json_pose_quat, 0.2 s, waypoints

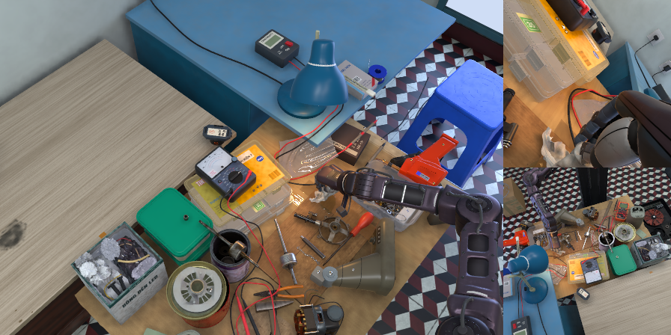R 519 -456 66, 10 -16 -98, 99 -3 11, 0, tips 11 38 103, 17 45 105, 3 46 104, -10 40 102, -24 42 92. Camera 246 240 1244, 33 -44 -84, -76 -65 4
{"arm": {"position": [0.519, -0.456, 0.066], "rotation": [0.094, 0.717, 0.690, -0.018], "gripper": 0.000, "thumb": [0.011, 0.038, 0.103], "index": [0.017, 0.045, 0.105], "middle": [0.003, 0.046, 0.104], "ring": [-0.010, 0.040, 0.102], "little": [-0.024, 0.042, 0.092]}}

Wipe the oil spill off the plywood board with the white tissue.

{"arm": {"position": [0.502, -0.468, 0.051], "rotation": [0.085, 0.720, 0.689, -0.013], "gripper": 0.001, "thumb": [0.014, 0.046, 0.098], "index": [0.017, 0.036, 0.102], "middle": [0.003, 0.044, 0.103], "little": [-0.023, 0.042, 0.092]}}
